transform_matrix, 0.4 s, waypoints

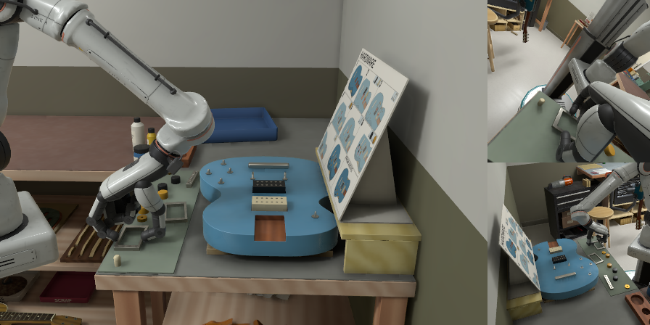R 296 -273 4, 1 0 -100, -82 57 0, 26, tips 23 33 156, 23 99 156, 9 62 98, -14 57 88, -30 56 79. Base. Camera -5 -1145 512, 52 78 -35, 83 -56 0
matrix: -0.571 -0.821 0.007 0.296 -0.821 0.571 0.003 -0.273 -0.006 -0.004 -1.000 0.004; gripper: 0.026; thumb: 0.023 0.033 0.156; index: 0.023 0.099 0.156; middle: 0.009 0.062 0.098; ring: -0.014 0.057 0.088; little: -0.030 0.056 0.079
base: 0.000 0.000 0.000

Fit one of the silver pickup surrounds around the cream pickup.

matrix: -0.556 -0.831 0.005 0.296 -0.831 0.556 0.004 -0.273 -0.007 -0.002 -1.000 0.012; gripper: 0.011; thumb: 0.024 0.043 0.152; index: 0.026 0.088 0.152; middle: 0.009 0.062 0.092; ring: -0.014 0.058 0.082; little: -0.030 0.058 0.075
